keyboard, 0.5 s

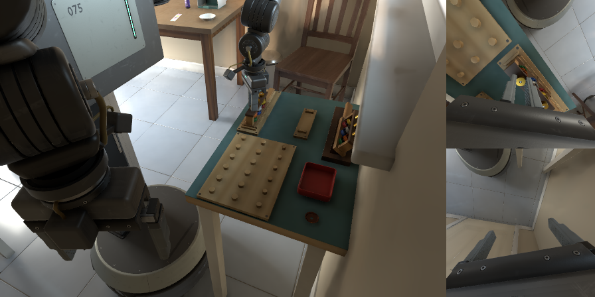R -149 316 178, 0 100 0, 100 0 -1, 110. L 73 517 794, 0 100 0, -23 0 97, 18. Camera 588, -3 66 75, 100 5 0

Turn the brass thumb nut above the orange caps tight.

L> q13 z15
